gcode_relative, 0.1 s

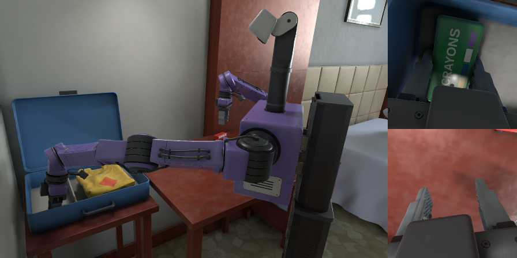R 321 -360 222, 1 0 -100, 0 -100 0, 60. L 696 364 21, 11 17 -98, 85 -53 0, 50. Base. Camera -8 846 587, 36 -88 -32, -92 -39 4

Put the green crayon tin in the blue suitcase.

T2 G91 G1 X0.0 Y0.0 Z0.0 A0.0 B0.0 C0.0 S43.6
